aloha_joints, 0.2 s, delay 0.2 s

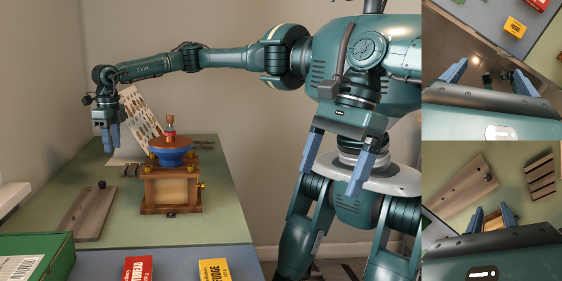R joints 86 79 -94 78 -89 83 56, 421 -555 155, -1 0 -100, -84 -55 1, 38. L joints 88 40 -84 136 -105 90 75, 351 93 231, 30 -11 -95, -34 -94 0, 102. Torso joints 436. Base. Camera 845 333 444, -66 -70 -28, -73 68 0
[1.534, 0.703, -1.463, 2.374, -1.839, 1.569, 1.308, 0.92, 1.496, 1.387, -1.637, 1.368, -1.553, 1.441, 0.971, 0.35, 0.436, 0.000, 0.000, 0.000]

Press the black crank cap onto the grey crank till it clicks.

[1.539, 0.703, -1.459, 2.374, -1.832, 1.572, 1.308, 0.92, 1.368, 1.210, -1.738, 1.004, -1.434, 1.237, 1.217, 0.35, 0.435, 0.000, 0.000, 0.000]
